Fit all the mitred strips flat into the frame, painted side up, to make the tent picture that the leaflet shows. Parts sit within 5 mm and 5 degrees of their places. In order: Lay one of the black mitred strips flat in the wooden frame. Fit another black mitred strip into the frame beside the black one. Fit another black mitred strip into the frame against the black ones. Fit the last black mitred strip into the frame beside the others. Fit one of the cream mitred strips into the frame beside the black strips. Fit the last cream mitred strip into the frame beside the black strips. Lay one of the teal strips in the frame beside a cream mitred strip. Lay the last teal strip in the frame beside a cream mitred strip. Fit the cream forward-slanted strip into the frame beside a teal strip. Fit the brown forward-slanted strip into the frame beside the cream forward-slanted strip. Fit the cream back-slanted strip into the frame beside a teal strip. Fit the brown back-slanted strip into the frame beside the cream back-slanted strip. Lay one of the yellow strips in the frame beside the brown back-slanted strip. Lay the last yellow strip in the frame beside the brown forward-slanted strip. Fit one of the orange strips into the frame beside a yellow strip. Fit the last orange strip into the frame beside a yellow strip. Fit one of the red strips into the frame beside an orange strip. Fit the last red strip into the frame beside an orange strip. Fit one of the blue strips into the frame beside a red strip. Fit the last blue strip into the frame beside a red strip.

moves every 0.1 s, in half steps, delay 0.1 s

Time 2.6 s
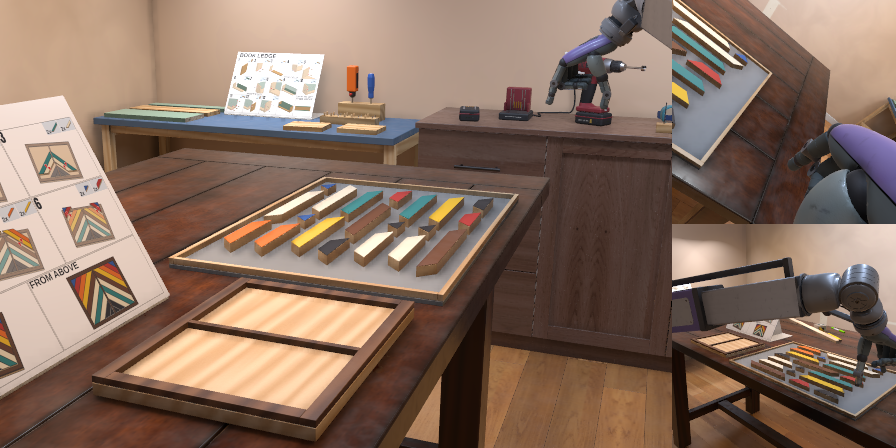C515 R618548654501600499412501547056t515496622i516598620m506537587r491532578l482533571e645502622

R436546435499564496500t500511494i499489495
R434552429499570496500t500511488i500489489
R434556429499570496500t500510487i501489484
R432560430497570497500t501509490i502491488
R432562430497570497500i501497493
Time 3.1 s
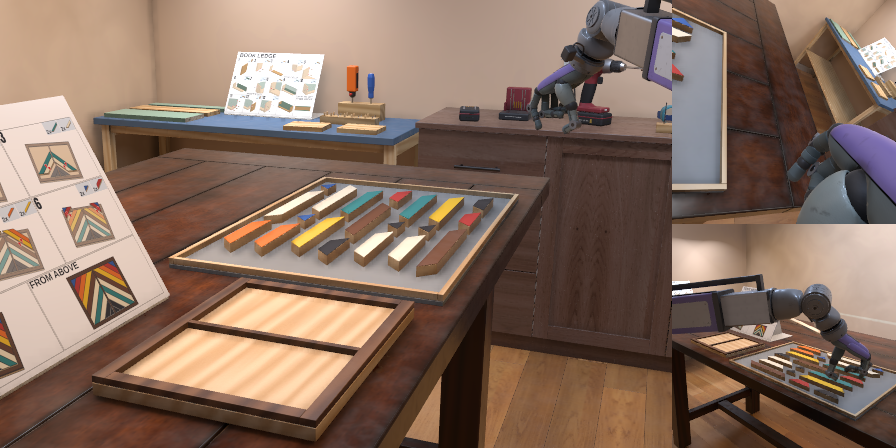C515 R604560640502600496446504584033t515512612i515582612m506536587r491532578l482533571e625512596

R433562432497570499500t501505497i501497498
R433560432496570500500t500505498i500496498m500499499r500499499l501500499
R433556432496570500500t500501499i500499500m499500500l501500500
R435550433496570500500t500500499
R435542431496570500500m500500501
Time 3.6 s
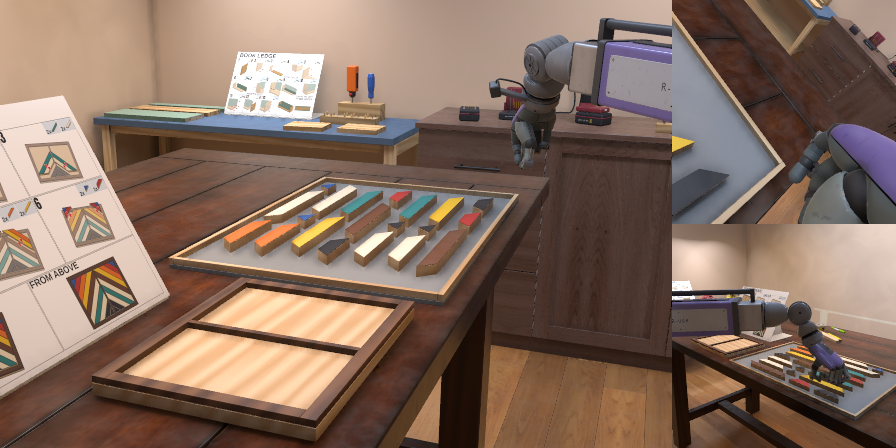C515 R585577621499600492510508599021t516520606i517576605m506536586r491531578l482532570e600524576

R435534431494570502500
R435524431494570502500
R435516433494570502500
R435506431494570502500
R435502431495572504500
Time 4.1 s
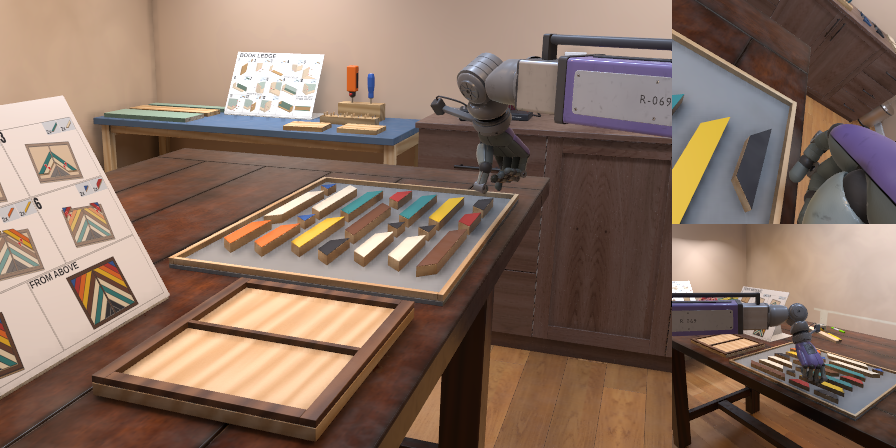C515 R569584604492599492564512576022t516519606i516577605m506536587r491531578l482532570e576530566

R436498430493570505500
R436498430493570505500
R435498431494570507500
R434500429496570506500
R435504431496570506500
